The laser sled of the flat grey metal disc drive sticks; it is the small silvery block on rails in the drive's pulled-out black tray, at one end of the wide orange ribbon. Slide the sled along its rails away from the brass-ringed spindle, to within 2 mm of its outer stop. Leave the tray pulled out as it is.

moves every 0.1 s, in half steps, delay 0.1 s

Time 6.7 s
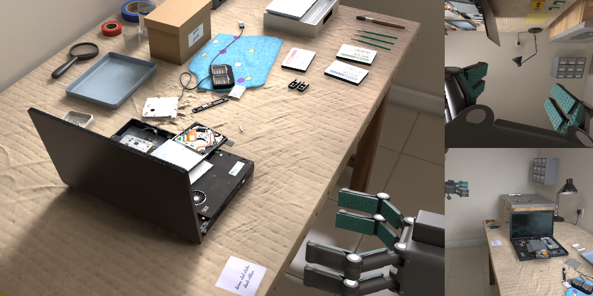C542 R530624351409511541458473413112e602558430

hold
Re518492491
Re543478478
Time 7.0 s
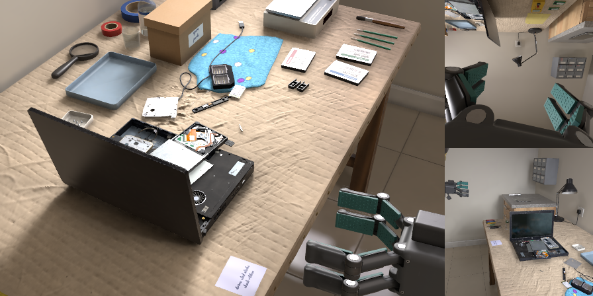C542 R530624352409511541458473413112e603557429

Re558472468
Re563472465
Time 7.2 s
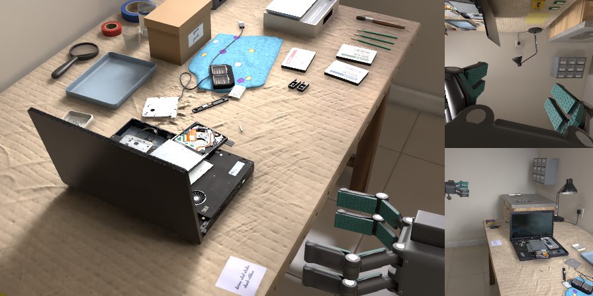C542 R530624351409510541458473413112e610554426

Re566476464
Re566478462
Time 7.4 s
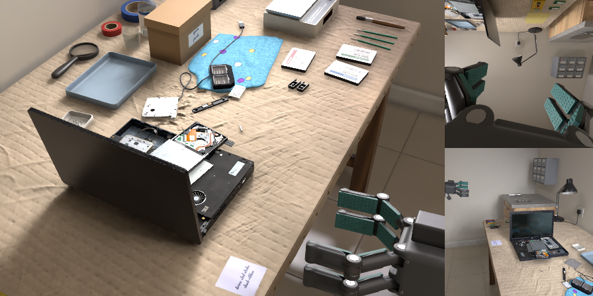C542 R530624351409510541458473413112e617551421

Re566482462
Re567484460
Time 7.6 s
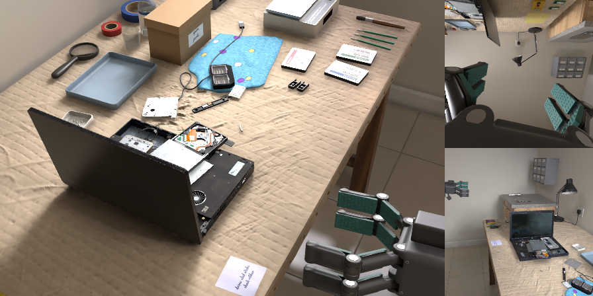C542 R530624351409510541458473413112e624549417

R500500500498500499460e563488461
R498502514492506500460e536494480
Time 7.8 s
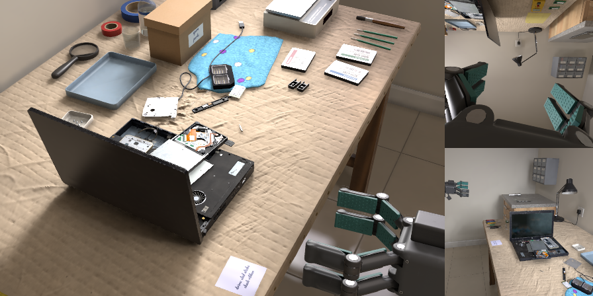C542 R530624351409510541458473414109e631548412

R490504531484512499460e502498507
R480510557477516501460
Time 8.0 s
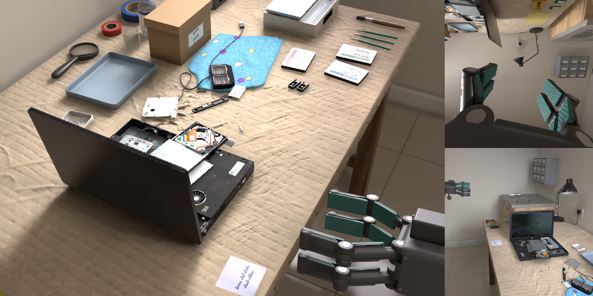C542 R529625354411513544454468417071e632547413

R474512576472520502460
R471514587468522502460
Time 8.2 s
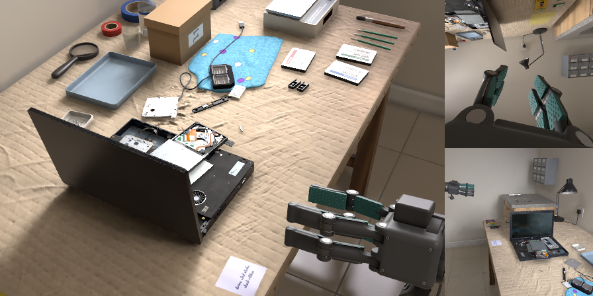C542 R526626363414517549449459425031e629547417

R468518597468524502469
R466520601468524502500
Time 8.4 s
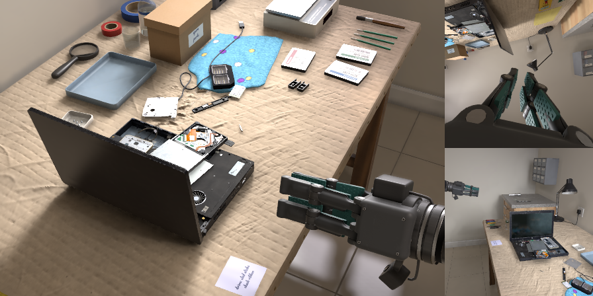C542 R523628373419522554443450435000e626547425

R466520601468522501500
R468520601468522502500
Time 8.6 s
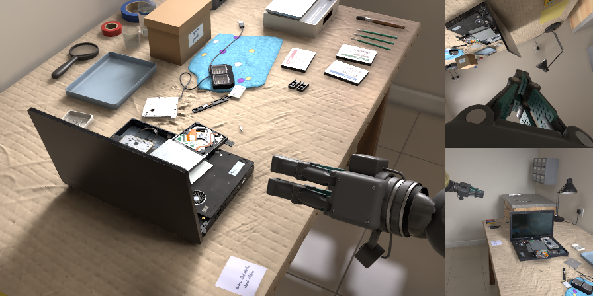C542 R519630384424529558438442447000e622548433

R468522595470522503500
R475518572477518501500
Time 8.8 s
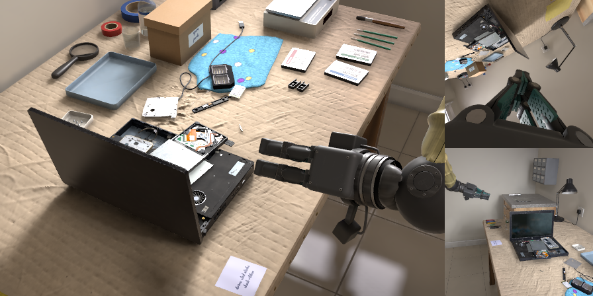C542 R516633395428535560435436460000e619549442

R484510545485512500500
R490506531491508501500
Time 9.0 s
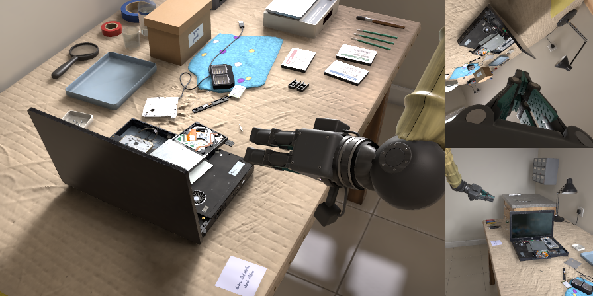C542 R514634401431539561433433467000e618549446

R492510527491506501500e532486470
R490512531490508499500e579470409
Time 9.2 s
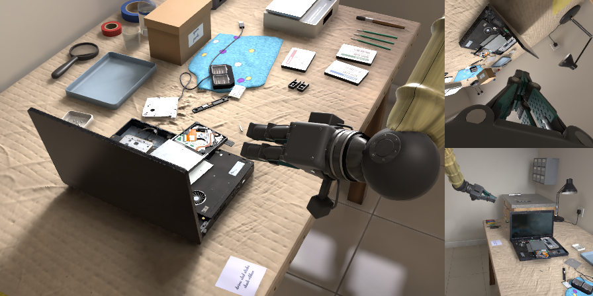C542 R512636404432541561433432471000e620548444

R493504529489508501500e599472372
R486508546485512502500e593484364
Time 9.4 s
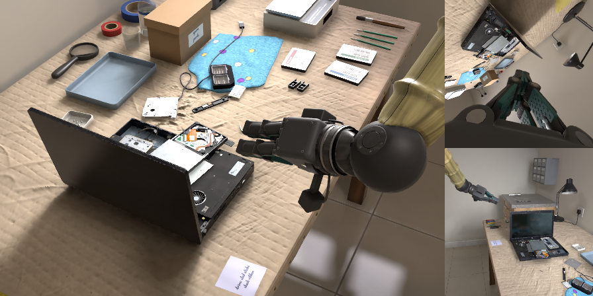C542 R511637408434543562432431475000e631545431

R474520576477516501500e565498386
R469526591470520503500e530506425
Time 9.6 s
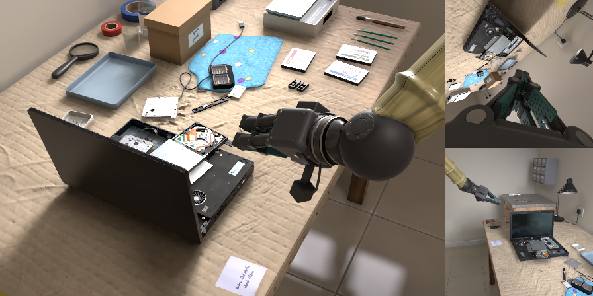C542 R509639416438547562431429485000e638545418

R468528595468522502500e499508464
R468532595468522502500e477508495
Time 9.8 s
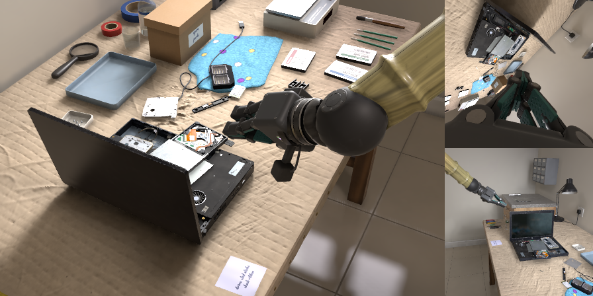C542 R505642426442554561432427500000e638546413

R468538597468522502500e463506518
R468540595468522502500e455506530
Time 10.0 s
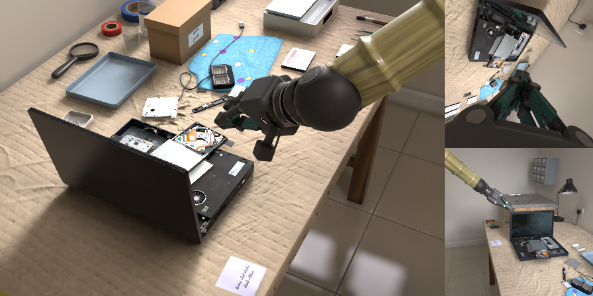C542 R502646437447561559433427515000e634546415

R469542593468522502500e454510521
R469544591468522502500e451514510
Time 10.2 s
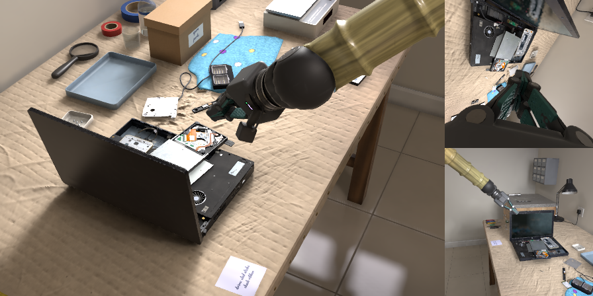C542 R498651447451568555435430530000e629547418

R468546588470522503500e446516512
R471550585470522503500e441518528
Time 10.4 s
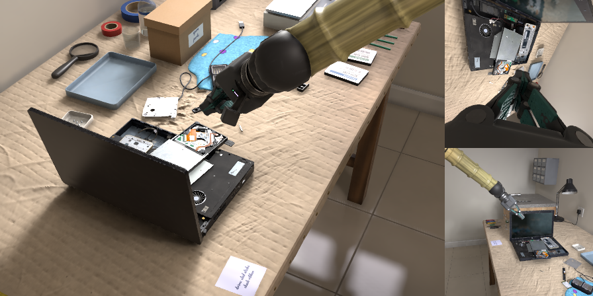C542 R495656457455573551439433543000e623549419

R471556585468522502500e440516563
R472560583468522502500
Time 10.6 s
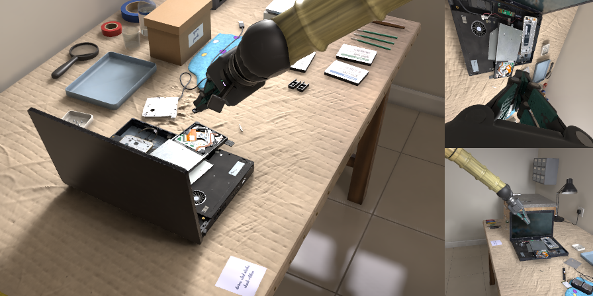C542 R492662466459579545444439556000e616551426

R473564580470522503500
R475568572470522503500
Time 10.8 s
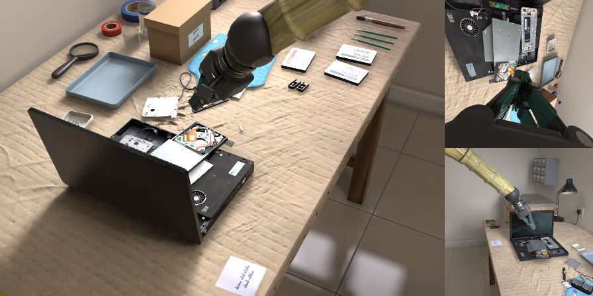C542 R489669476462584539450446568000e610553438

R476572562470522503500
R481570553468522502500
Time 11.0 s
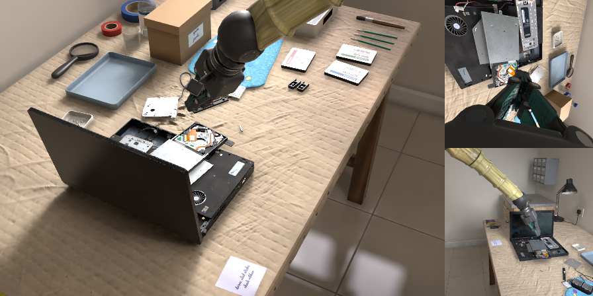C542 R486677482464588532457454577000e604556449

R487568542468522502500
R489556530468522502500
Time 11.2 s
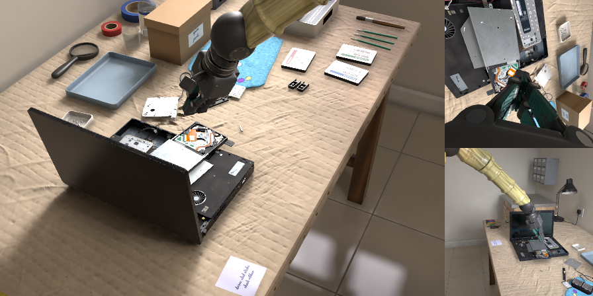C542 R484685487466591524464464586000e600560461

R493544517470522503500
R497530510474518504500
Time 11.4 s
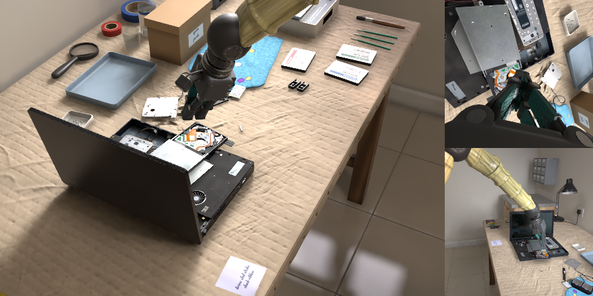C542 R483691490467593516472474592000e598563470

R499518504480514502500
R501506503489508501500
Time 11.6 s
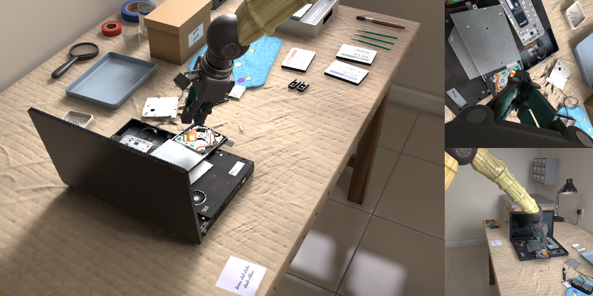C542 R483693490467594511478481596000e598565476

hold
R501498498
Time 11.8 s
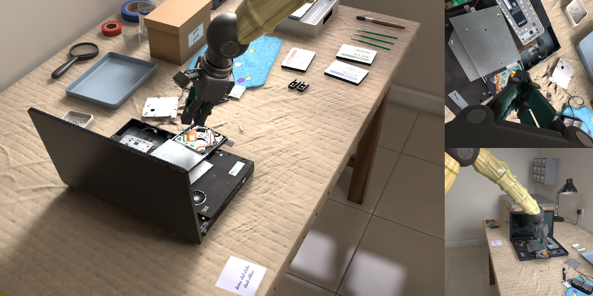C542 R483693490467594510479483596000e599566477

hold
hold
R502508501
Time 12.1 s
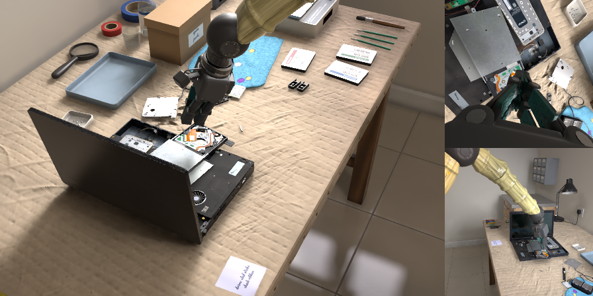C542 R483693490467594510479482596000e599566477

R503520499
R501530498
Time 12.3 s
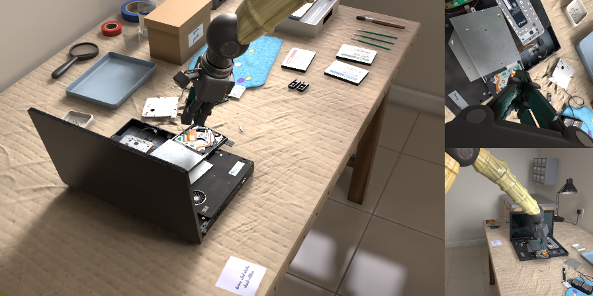C542 R483694490467594510479482596000e597566477

R501532498
R503528499
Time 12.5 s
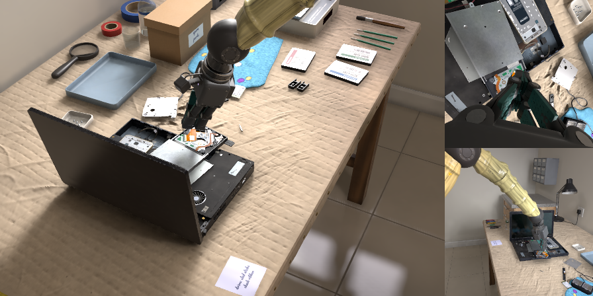C542 R483698490467594510479482596000e596568477

R503524499
R501514498
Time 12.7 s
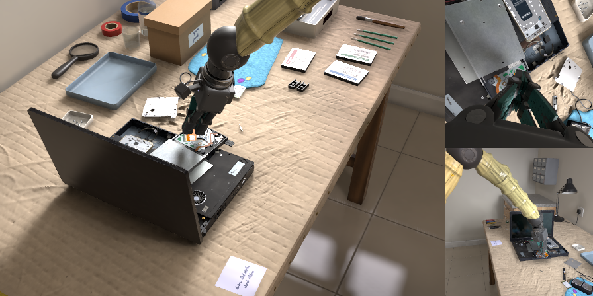C542 R484701490467594510479482596000e594568477

R500508500
R499502502
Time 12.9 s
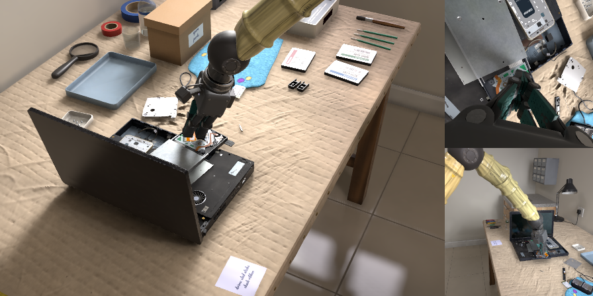C542 R484703490467594510479482596000e594569477

R501500504
R500500506
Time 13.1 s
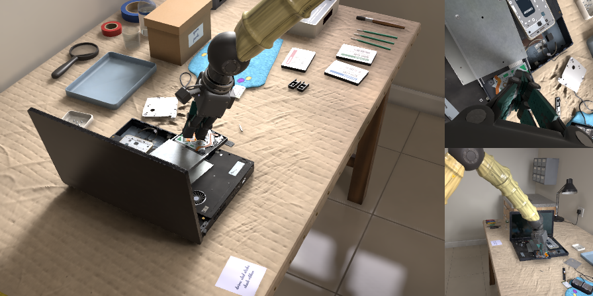C542 R483703490467594510479482596000e594569477

R500500508
R499498510
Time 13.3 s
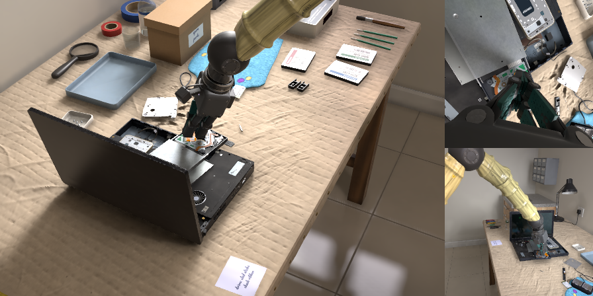C542 R483703491467594510479482596000e594569478

R500498508
R500500508
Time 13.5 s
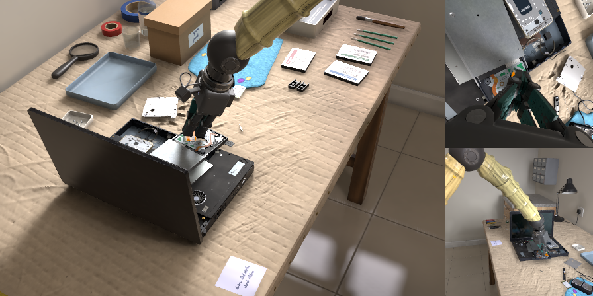C542 R483703492467594510479482596000e594569479

R500500508
R500500508
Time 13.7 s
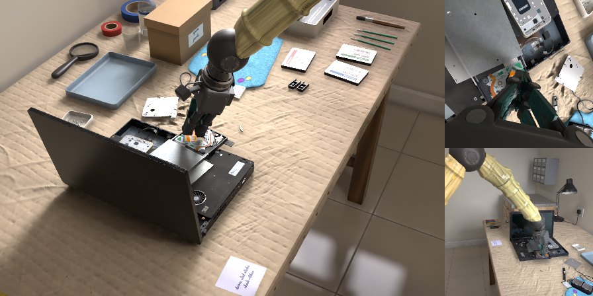C542 R483703493467594510479482596000e594570479

R500498508
hold
